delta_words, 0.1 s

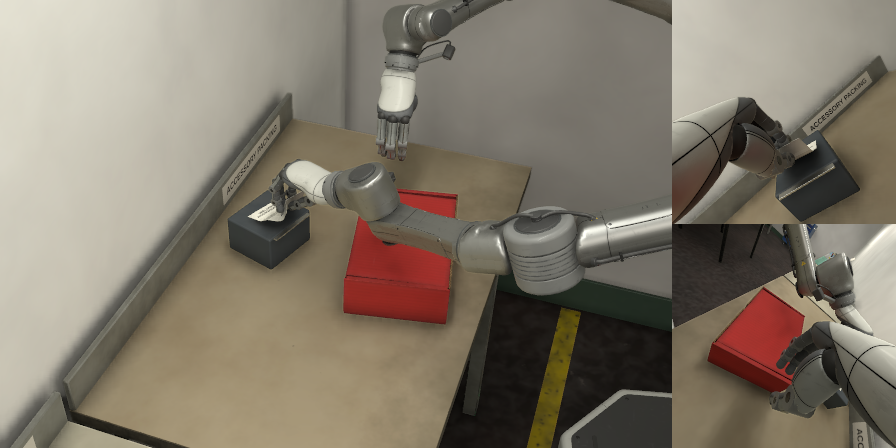R 132 1019 1503, 1 100 2, -24 2 -97, 35, tips 14 25 134, 25 76 135, 6 76 135, -11 77 131. L -78 1052 1361, -37 88 29, 69 47 -54, 0, tips 18 -46 133, 25 -57 135, 7 -59 135, -11 -54 130. Base. Camera 1979, 0 63 78, 100 -1 0

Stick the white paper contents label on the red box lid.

R right 0 open 1t500501500i500500500m500500500r499499500 L left 3 up 29 away 4 tipaway 1 tipleft 1t499487495i497510497m499505498r500500500 B500500500
